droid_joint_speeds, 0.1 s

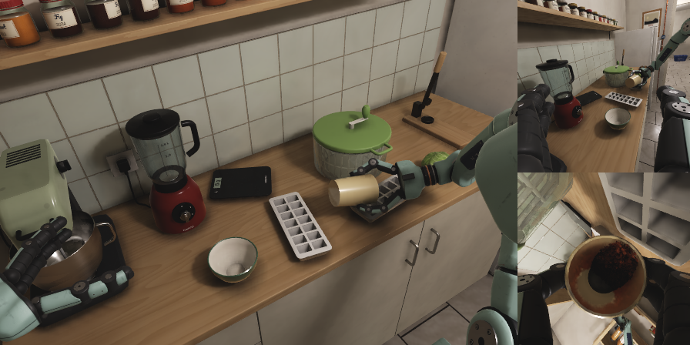R joints 34 30 -11 105 44 87 59, 594 -369 100, 56 78 -29, -73 29 -62, 76, tips 0 -48 176, 15 49 178, -15 52 178. L joints 30 7 -12 106 28 115 -76, 505 342 354, 45 -89 -7, -89 -45 -5, 152, tips 0 92 177, 15 -91 178, -15 -91 178. Torso joints 487. Camera -21 238 806, 73 -33 -59, -47 -88 -9

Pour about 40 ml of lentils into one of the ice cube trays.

[0.16, 0.13, 0.11, -0.07, -0.04, 0.30, -0.17, 0.60, 0.000, 0.000, 0.000, 0.000, 0.000, 0.000, 0.000, 0.000, 0.000, 0.02, 0.01, -0.01, -0.01, -0.02, 0.03, -0.02, 0.00, 0.000, 0.000, 0.000, 0.000, 0.000, 0.000, 0.000, 0.000, 0.000, 0.001]
